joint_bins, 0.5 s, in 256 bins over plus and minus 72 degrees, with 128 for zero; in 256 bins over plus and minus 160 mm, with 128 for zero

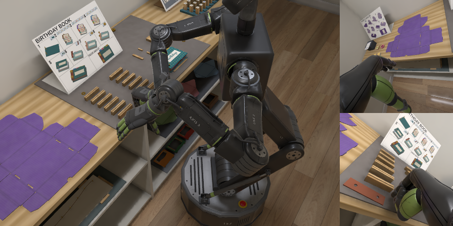R joints 80 -7 -108 88 -136 115 -43, 461 23 849, 24 -20 -95, 71 -63 31, 0, tips 21 44 80, 17 48 125, 6 44 74, -10 40 66, -23 38 60. L joints 89 88 -59 119 85 -84 31, 402 390 1098, 0 -1 -100, -100 0 0, 96, tips 15 12 123, 21 -106 124, 4 -106 125, -13 -107 122, -28 -104 102. Torso joints 396. Base. Camera 274 1145 1990, 2 -69 -73, -100 -2 -2

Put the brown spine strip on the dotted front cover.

114 120 135 109 112 127 117 0 128 128 128 128 128 128 128 128 128 128 128 128 128 128 128 128 128 128 128 128 128 128 255 128 128 128 128 128 128 128 128 128 128 128 128 128 128 128 128 128 128 128
